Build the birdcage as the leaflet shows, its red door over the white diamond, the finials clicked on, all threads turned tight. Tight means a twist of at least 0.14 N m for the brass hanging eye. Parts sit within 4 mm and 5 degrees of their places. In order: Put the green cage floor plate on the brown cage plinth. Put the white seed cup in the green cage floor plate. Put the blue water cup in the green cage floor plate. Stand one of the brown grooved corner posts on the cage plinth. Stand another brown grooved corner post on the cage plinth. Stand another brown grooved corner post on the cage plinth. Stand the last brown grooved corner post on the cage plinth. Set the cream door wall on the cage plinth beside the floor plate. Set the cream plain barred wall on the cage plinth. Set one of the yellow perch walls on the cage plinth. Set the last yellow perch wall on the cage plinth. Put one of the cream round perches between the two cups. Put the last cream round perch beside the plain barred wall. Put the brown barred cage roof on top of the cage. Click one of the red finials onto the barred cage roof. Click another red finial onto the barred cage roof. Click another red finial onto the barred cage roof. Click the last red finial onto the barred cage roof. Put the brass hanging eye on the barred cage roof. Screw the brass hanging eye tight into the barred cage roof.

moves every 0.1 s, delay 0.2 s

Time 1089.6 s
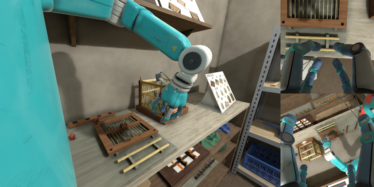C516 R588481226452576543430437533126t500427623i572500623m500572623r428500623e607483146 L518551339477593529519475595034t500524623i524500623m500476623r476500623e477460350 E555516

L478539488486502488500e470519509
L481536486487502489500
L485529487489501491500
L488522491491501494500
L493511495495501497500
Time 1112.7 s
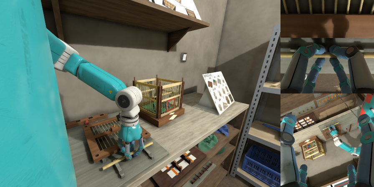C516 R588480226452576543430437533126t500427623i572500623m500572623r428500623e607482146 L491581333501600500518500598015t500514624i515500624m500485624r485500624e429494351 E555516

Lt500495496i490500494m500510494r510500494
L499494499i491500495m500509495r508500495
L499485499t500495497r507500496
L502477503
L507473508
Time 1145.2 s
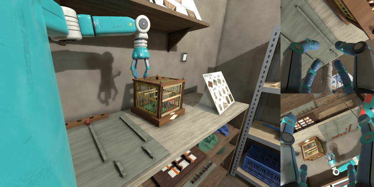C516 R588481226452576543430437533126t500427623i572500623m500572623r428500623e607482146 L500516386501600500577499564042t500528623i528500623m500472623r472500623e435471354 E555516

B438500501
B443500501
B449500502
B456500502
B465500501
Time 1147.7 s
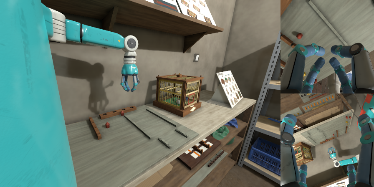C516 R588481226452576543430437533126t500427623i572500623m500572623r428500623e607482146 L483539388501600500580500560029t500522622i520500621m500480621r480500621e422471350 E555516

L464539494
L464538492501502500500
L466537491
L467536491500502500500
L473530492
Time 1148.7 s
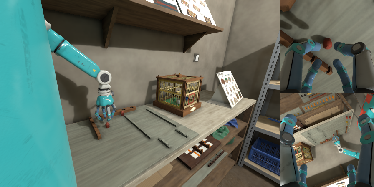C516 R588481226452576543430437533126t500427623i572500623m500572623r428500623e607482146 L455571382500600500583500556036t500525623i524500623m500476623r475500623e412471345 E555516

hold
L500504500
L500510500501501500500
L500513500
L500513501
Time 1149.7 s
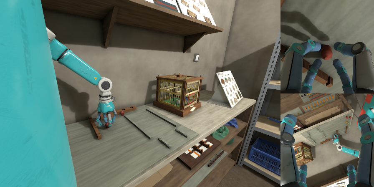C516 R588481226452576543430437533126t500427623i572500623m500572623r428500623e607482146 L455580382500600501583499556036t500525623i524500623m500476623r475500623e413479347 E555516

hold
hold
hold
L499499500
L498499500
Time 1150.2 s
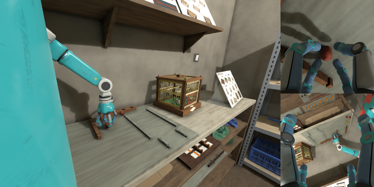C516 R588481226452576543430437533126t500427623i572500623m500572623r428500623e607482146 L455580382500600501583499556036t500525623i524500623m500476623r475500623e413479347 E555516

hold
hold
hold
Lt500495500i496500500m500504500r504500500
hold
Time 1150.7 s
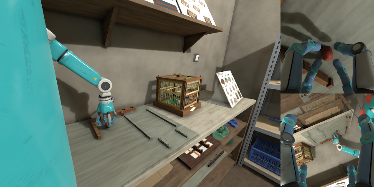C516 R588481226452576543430437533126t500427623i572500623m500572623r428500623e607482146 L455580383500600501583499556036t500525623i524500623m500476623r475500623e413479347 E555516

Lt500495500i496500500m500504500r504500500
Lt500495500i495500500m500504500r505500500
Lt500495500m500504500
Lt500495500i495500500m500504500r505500500
Lt500495500i495500500m500505500r505500500
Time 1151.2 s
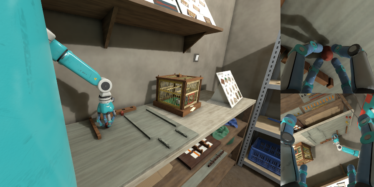C516 R588481226452576543430437533126t500427623i572500623m500572623r428500623e607482146 L455580383500600501583499556023t500517623i519500623m500481623r481500623e413479347 E555516

Lt500495500i495500500m500505500r505500500
Lt500497498i496500498m500504498r504500498
Lt500490494i485500492m500515492r515500492
Lt500484490i476500485m500524485r524500485
Lt500482489i474500483m500527483r526500483
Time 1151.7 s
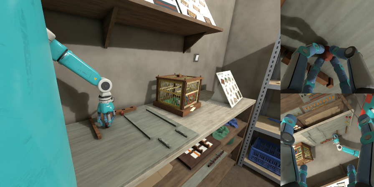C516 R588481226452576543430437533126t500427623i572500623m500572623r428500623e607482146 L455580383500600501583499556017t500514623i515500623m500483623r484500623e413479347 E555516

L499494499i475500484m500526483
L499485499t500484490
L499479500r524500484
L500479500
L503478501
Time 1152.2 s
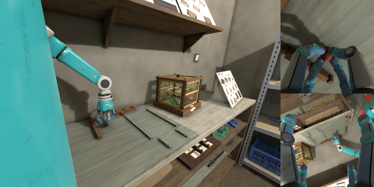C516 R588481226452576543430437533126t500427623i572500623m500572623r428500623e607482146 L455577382500600501583499556015t500512622i514500622m500484623r485500622e413476346 E555516

L507475504
L514469507
L520463510
L525461512
L528462512
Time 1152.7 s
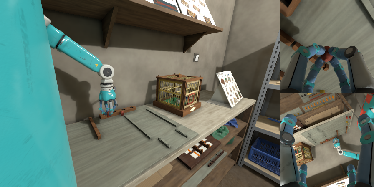C516 R588481226452576543430437533126t500427623i572500623m500572623r428500623e607482146 L461560385500600501583499556015t500512622i514500622m500484623r486500622e413468345 E555516

L530463513500501500500
L531462513500502500500
L532462513500505500500
L532463513500508500500
L532464513500511500500
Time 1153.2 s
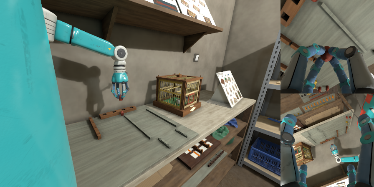C516 R588481226452576543430437533126t500427623i572500623m500572623r428500623e607482146 L477540392500600501585499553015t500512622i514500622m500484623r486500622e420471349 E555516

L532465513500514500500e532503511
L531466512500515500500e534500510
L530467512501516500500e534501508
L526472510501514500500i476499484r524499485
R499499500 L520478508501511500500i476499484r524499485
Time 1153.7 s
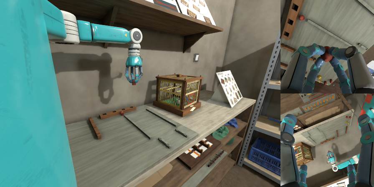C516 R588480226452576543430437533126t500427623i572500623m500572623r428500623e607482146 L495521399500600501596499529015t500512622i514500622m500484623r486500622e437473355 E555516

L512485505500507500500i476499484r524499485
L505492501500503500500t500485491i476499484m500527482r524499484
Li476498484r524498484
Li476498484r524498484
Li476498484r524498484
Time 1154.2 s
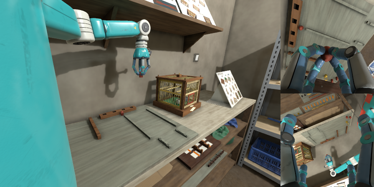C516 R588481226452576543430437533126t500427623i572500623m500572623r428500623e607482146 L501515402500600501598500518015t500512622i514500622m500484623r486500622e446473356 E555516

L500499500i476498484r524498484 B502500501
Li476498484r524498484 B510500501
Li476498484r524498484 B520500501
Li476498484r524498484 B531500501
Li476498484r524498484 B540500502
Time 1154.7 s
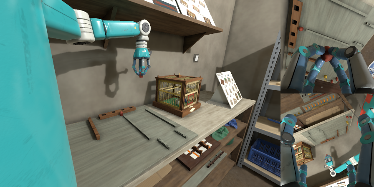C515 R588480226452577543429437533126t500427623i572500623m500572623r428500623e608482146 L501515402501600501598499518015t500512622i514500622m500484623r486500622e446473356 E555516

Li476498484r524498485 B548500502
Li476498484r524498485 B556500502
Li476498484r524498484 B561500502
Li476498484r524498484 B564500502
Li476498484r524498484 B566500501
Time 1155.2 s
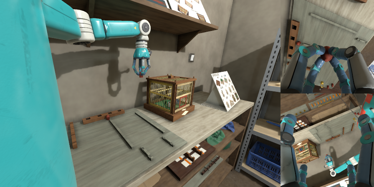C516 R588480226452577543430437533126t500427623i572500623m500572623r428500623e605482144 L501515402500600501598499518015t500512622i514500622m500484623r486500622e443473354 E555516

R498498498 L498498499500501500500i476498484r524498485 B567500501
Li476498484r524498485 B564500501
Li476498484r524498485 B559501501
Li476498484r524497485 B553501500
Li476497484r524497485 B545501498
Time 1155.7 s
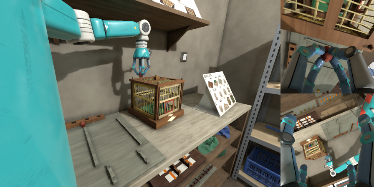C516 R588481226452576543430437533126t500427623i572500623m500572623r428500623e607482145 L501515402500600501598500517015t500512622i514500622m500484623r486500622e445473355 E555516

Li476497484r524497485 B536501497
Li476497484r524497485 B526501497
Li476497484r524497485 B516500497
Li476497484r524497485
Li476497484r524497484
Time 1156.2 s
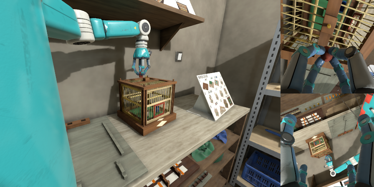C516 R588481226452576543430437533126t500427623i572500623m500572623r428500623e607482145 L501515402500600501598500517015t500512622i514500622m500484623r486500622e445472355 E555516

Li476497484r524497484
Li476497484r524497484
Li476497484r524497484
Li476497484r524497484
Li476497484r524497484
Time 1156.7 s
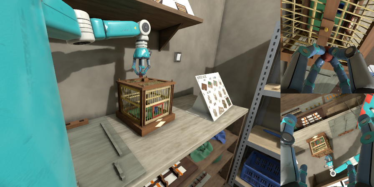C516 R588480226452576543430437533126t500427623i572500623m500572623r428500623e607482145 L501515402500600501598500517015t500512622i514500622m500484623r486500622e446473356 E555516

Li476497484m500527481r524497484
Li476497484r524497484
Li476497484r524497484
L495499499i476497484m500527482r524497484
L485499499i476497484r524497484
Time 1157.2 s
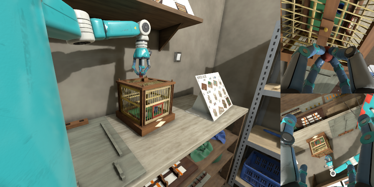C516 R588480226452576543430437533126t500427623i572500623m500572623r428500623e607482146 L501515402500600501598500517015t500512622i514500622m500484622r486500622e446473356 E555516

L475499501500503500500i476497484r524497484
L468498508500509500500i476497484r524497484
L464498514500513500500i476497484r524496484
L462498516500514500500i476496484r524496485
L463498516500515500500i476496484r524496485
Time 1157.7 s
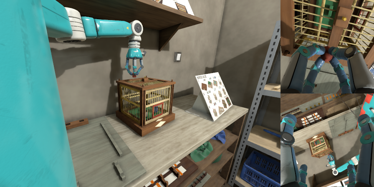C516 R588480226452576543430437533126t500427623i572500623m500572623r428500623e607482146 L488515405500600501600500506015t500512622i514500622m500484622r486500622e436471354 E555516

L464498516500515500500i476496484r524496485
L468499515500512500500i476496484r524496485
L475503512500508501500t500486492i476496484r524496485
L484505509500505502500i476496484r524496485
L493503504i476496484r524496485
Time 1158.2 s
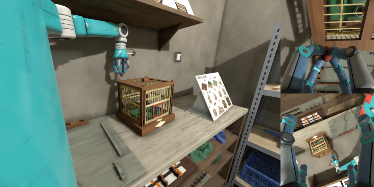C516 R588480226452576543430437533126t500427623i572500623m500572623r428500623e607482146 L470516414500600501599501483015t500512622i514500622m500484622r486500622e431469353 E555516

Li476496484r524496485
Li476496484r524496485
Li476496484r524496485
L499499500i476496484r524496485
L498501500500500499500i476496484r524496485
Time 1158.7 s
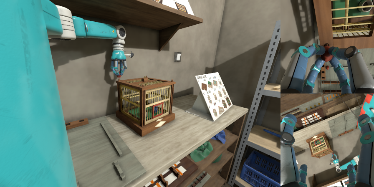C516 R588480226452576543430437533126t500427623i572500623m500572623r428500623e607482146 L468517415498600501598502481015t500512622i514500622m500484622r486500622e431470353 E555516

L498503500i476496484r524496485
L499504499i476496484r524496485
L500505499i476496484r524496485
L500505500i476496484r524496485
L499504500i476496484r524496485
